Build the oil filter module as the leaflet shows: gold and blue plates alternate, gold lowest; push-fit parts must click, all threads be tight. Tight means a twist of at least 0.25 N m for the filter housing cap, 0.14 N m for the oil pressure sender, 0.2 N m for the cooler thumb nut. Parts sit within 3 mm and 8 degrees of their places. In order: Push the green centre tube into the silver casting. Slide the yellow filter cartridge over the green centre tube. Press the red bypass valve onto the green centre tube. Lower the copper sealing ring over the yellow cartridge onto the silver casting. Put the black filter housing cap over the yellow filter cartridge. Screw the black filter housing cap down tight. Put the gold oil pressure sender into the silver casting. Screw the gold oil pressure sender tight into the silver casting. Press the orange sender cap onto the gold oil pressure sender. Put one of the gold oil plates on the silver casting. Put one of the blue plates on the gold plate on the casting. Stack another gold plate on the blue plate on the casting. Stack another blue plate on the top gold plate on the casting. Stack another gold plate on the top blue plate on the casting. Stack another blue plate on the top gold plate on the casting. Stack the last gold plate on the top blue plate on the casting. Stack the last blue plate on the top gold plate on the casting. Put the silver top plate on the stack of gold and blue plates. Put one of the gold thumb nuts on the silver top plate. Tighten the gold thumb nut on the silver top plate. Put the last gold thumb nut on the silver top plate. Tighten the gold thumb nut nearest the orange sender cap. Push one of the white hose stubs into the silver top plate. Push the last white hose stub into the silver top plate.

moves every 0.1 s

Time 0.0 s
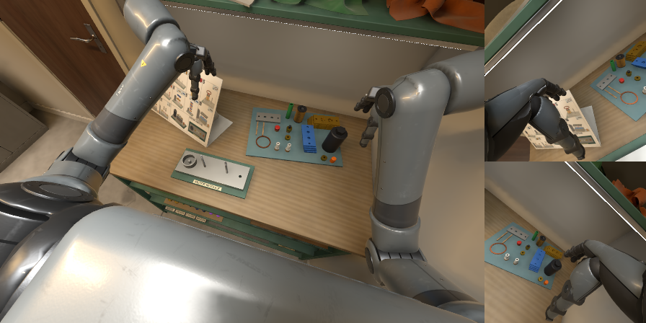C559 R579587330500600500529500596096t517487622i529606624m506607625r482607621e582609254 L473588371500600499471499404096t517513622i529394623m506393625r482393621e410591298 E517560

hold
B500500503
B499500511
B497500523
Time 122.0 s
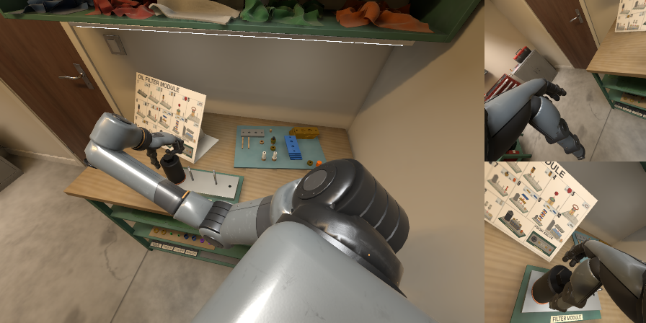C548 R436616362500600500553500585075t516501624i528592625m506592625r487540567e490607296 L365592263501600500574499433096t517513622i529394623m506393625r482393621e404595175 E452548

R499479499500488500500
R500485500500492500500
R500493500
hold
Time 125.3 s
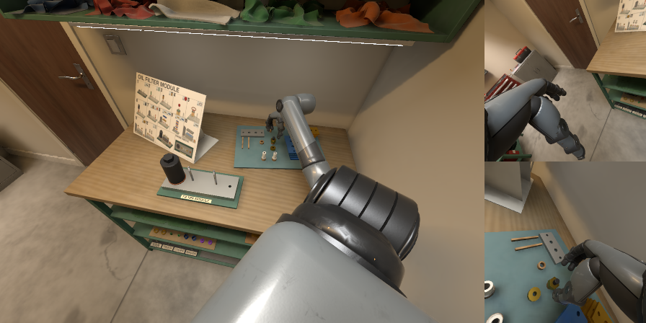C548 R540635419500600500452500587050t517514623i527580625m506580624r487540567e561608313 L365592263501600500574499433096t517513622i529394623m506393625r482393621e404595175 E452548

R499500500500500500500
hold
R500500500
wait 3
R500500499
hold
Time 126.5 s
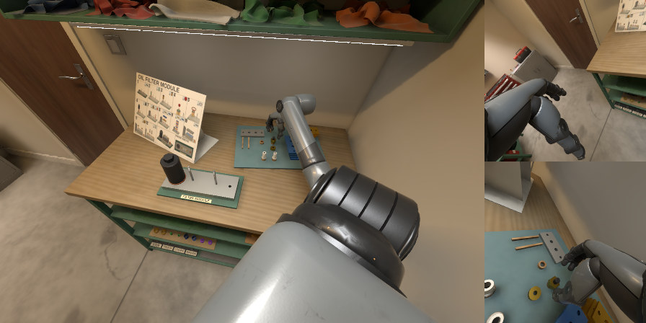C548 R540635419500600500452500587050t517514623i527580625m506580624r487540567e561608313 L365592263501600500574499433096t517513622i529394623m506393625r482393621e404595175 E452548

R500511499500501500500t500505500i500495500m500495500
R500515499500502500500t500505500i500495500
R500516499500502500500t500504500i499495500m500495500
R500516500t500504500i499494500m500495500
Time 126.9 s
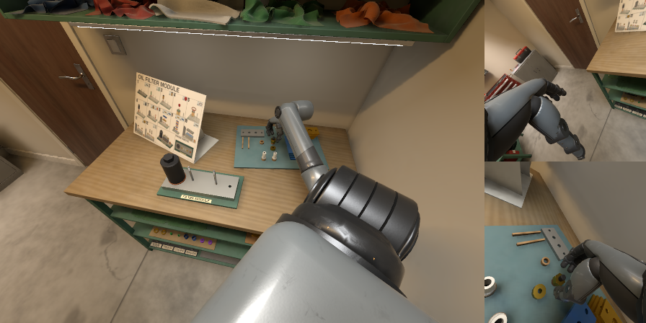C548 R540642418500600500453500589038t517519623i526574625m506574624r487540567e560610311 L365592263501600500574499433096t517513622i529394623m506393625r482393621e404595175 E452548

R500515500i499494500m500495500
R500511500t500504500i499494500m500495500
R500507499t500504500i499494500m500495500
R500504500t500504500i499494500m500495500
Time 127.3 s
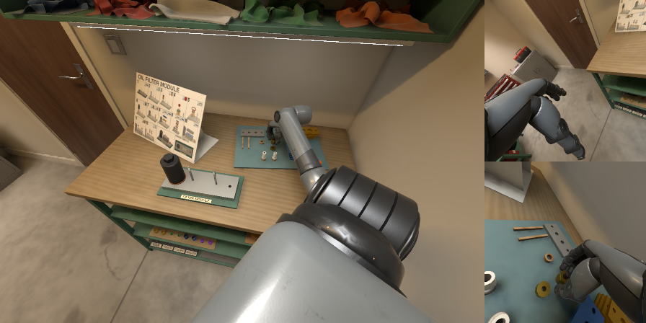C548 R540646418500600500453500589027t517523624i525566625m506567624r487540567e560611310 L365592263501600500574499433096t517513622i529394623m506393625r482393621e404595175 E452548

Rt500504500i499494500m500495500
Rt500504500i500499499m500501500
Rt500504500i500500499
Rt500504500
R501499499t500505500 L501500500
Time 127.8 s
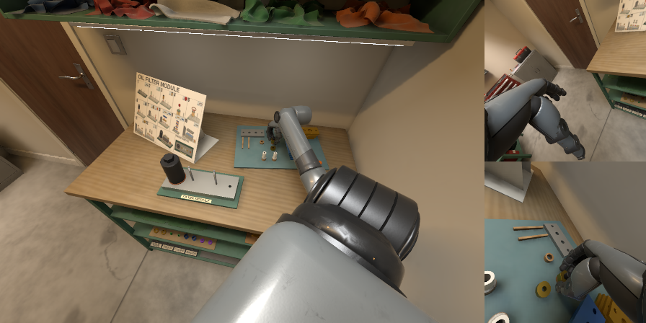C548 R540647419500600500453500589022t517528624i525566625m506568625r487540567e560611310 L365592263501600500574499433096t517513622i529394623m506393625r482393621e404595175 E452548

Rt500505499i500496499m500497499r500500499
Rt501510497i499493498m500494498r500500497 L500500500
Rt501514495i499490497m500491497
Rt502517494i499489497m500491497r500500497
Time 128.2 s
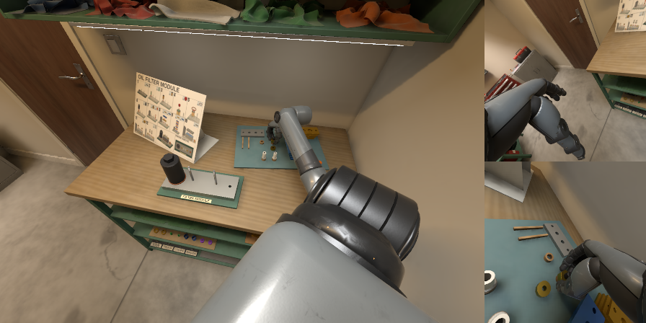C548 R540646418500600500453500589018t517531623i525565624m506566624r487540565e560611310 L365592263501600500574499433096t517513622i529394623m506393625r482393621e404595175 E452548

Rt502520493i499488496m500490496r500500497
Ri499490497r500500497
Ri499489497m500489496r500500497
Rt501520493r500500497
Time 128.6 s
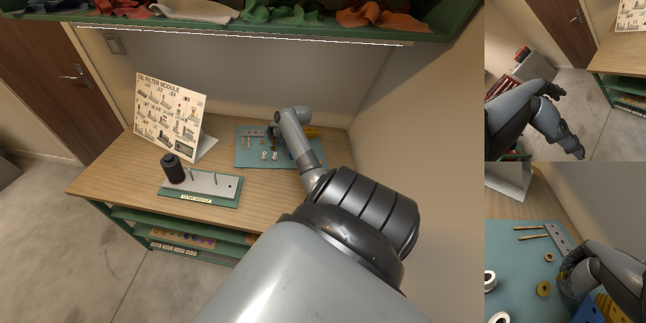C548 R540646418500600500453500589016t518532623i525563624m506566624r487540561e560611310 L365592263501600500574499433096t517513622i529394623m506393625r482393621e404595175 E452548

Rm500488496
R500499500t502521492i499489496r500501498
R500493500t502522492m500488495r500501498
R499486499i499488496
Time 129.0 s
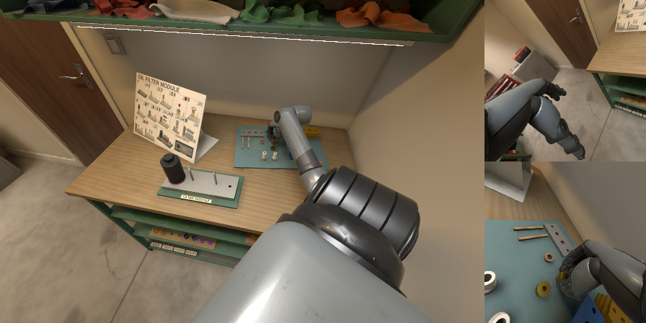C548 R540645418500600500453500589015t517532623i525562624m506565624r487541558e560610310 L365592263501600500574499433096t517513622i529394623m506393625r482393621e404595175 E452548

R494478492t502523491m500487494r500501499
R488474482t502524491
R480477471t502526490i499488496r500501499
R473483462t503528488i499487495m500485494r500501499
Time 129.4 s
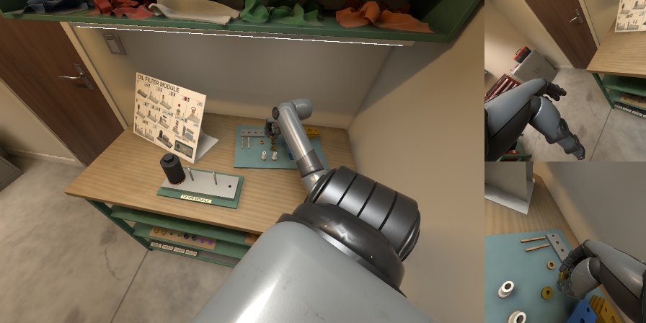C548 R535636411500600501454499589015t517532623i525562624m506565624r487542557e561612306 L365592263501600500574499433096t517513622i529394623m506393625r482393621e404595175 E452548

R469490457
R467494456
R467496456
R468497456
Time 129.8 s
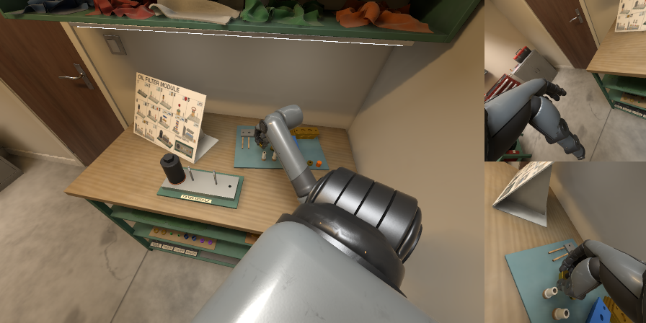C548 R521632393500600501454499589015t517533623i525562624m506566624r486543556e559618294 L365592263501600500574499433096t517513622i529394623m506393625r482393621e404595175 E452548

R468497456
R467497456
R467496456
R468497457499500500500e504501479
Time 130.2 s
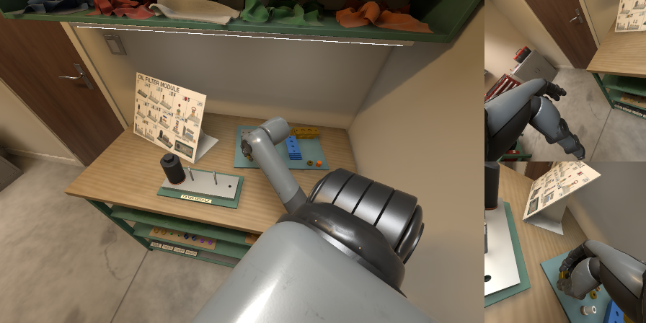C548 R507631374500600501454499589015t517533623i525562624m506566624r486543556e557621282 L365592263501600500574499433096t517513622i529394623m506393625r482393621e404595175 E452548

R468498457e507499482
R468501457e507499484
R471506461499500501500e510497487
R475511466e509497487
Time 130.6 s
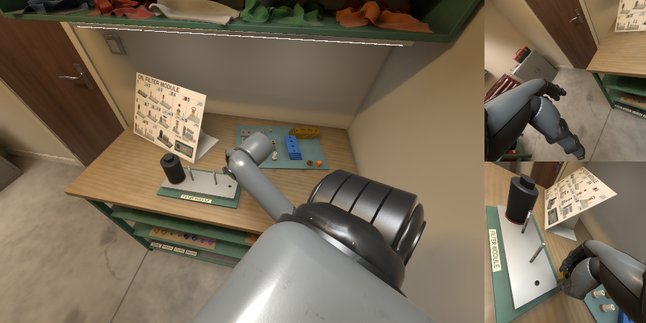C548 R494631356500600501454499589015t517533623i525562624m506566624r486543556e560620275 L365592263501600500574499433096t517513622i529394623m506393625r482393621e404595175 E452548

R484515478
R492516490
R497512497
R500506499
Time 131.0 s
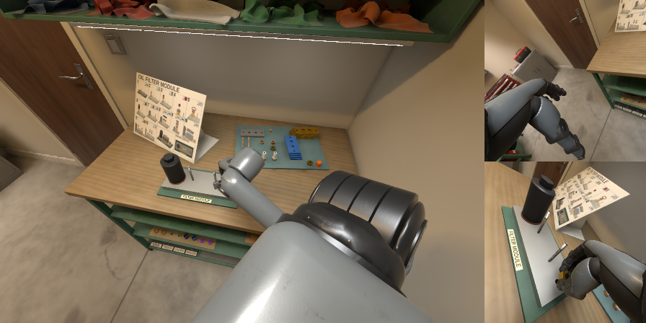C548 R489637350500600500454500589015t517533623i525562624m506566624r486543556e562619270 L365592263501600500574499433096t517513622i529394623m506393625r482393621e404595175 E452548

hold
R500500500
Rt503526489m500484493
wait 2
R500502501
